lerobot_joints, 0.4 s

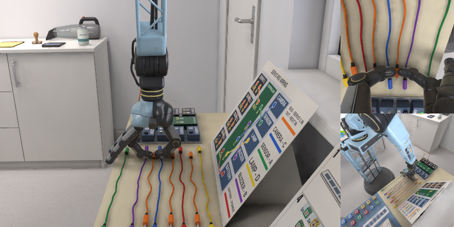R joints 21 65 28 115 96 -26 95, 591 40 3, -1 0 -100, -94 33 1, 3, tips 0 -15 157, 30 119 161, 0 11 159, -30 120 161. Torso joints 580. Base. Camera 339 -862 463, 30 89 -33, 95 -33 -2
{"j1.pos": 20.6, "j2.pos": 65.1, "j3.pos": 28.1, "j4.pos": 115.4, "j5.pos": 96.4, "j6.pos": -25.5, "j7.pos": 94.8, "grip.pos": 2, "thumb_x.pos": 0.0, "thumb_y.pos": -14.7, "thumb_z.pos": 156.6, "index_x.pos": 30.3, "index_y.pos": 119.4, "index_z.pos": 161.3, "middle_x.pos": 0.0, "middle_y.pos": 11.3, "middle_z.pos": 158.9, "ring_x.pos": -30.3, "ring_y.pos": 120.4, "ring_z.pos": 160.8, "t1.pos": 579.6, "forward.pos": 0.0, "left.pos": 0.0, "turn_left.pos": 0.0}

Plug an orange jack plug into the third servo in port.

{"j1.pos": 20.3, "j2.pos": 63.7, "j3.pos": 29.3, "j4.pos": 115.8, "j5.pos": 99.7, "j6.pos": -28.2, "j7.pos": 92.9, "grip.pos": 0, "thumb_x.pos": 0.0, "thumb_y.pos": 1.5, "thumb_z.pos": 146.9, "index_x.pos": 30.3, "index_y.pos": 106.7, "index_z.pos": 169.7, "middle_x.pos": 0.0, "middle_y.pos": -14.4, "middle_z.pos": 141.7, "ring_x.pos": -30.3, "ring_y.pos": 107.3, "ring_z.pos": 169.5, "t1.pos": 579.5, "forward.pos": -0.1, "left.pos": 0.0, "turn_left.pos": 0.0}
